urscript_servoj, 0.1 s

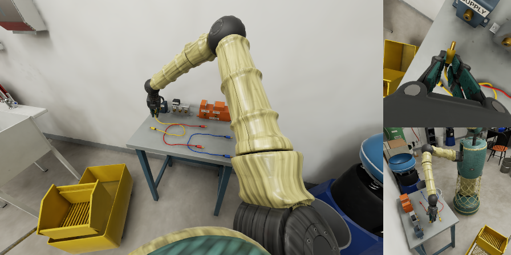R joints 127 31 21 85 -60 -40 67, 912 -395 85, 30 -8 -95, -59 -80 -13, 15. Torso joints 619. Base. Head -40 39. Camera 116 -56 629, 60 -50 -63, -64 -77 0
servoj([2.2240, 0.5422, 0.3580, 1.4827, -1.0519, -0.6910, 1.1629])
rq_move(221)
set_torso([0.619])
set_base([0.000, 0.000, 0.0000])
set_head([-0.6972, 0.6811])

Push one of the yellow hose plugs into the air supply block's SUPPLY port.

servoj([2.1731, 0.5326, 0.3939, 1.3972, -0.9383, -0.8102, 1.1703])
rq_move(255)
set_base([0.000, 0.000, 0.0003])
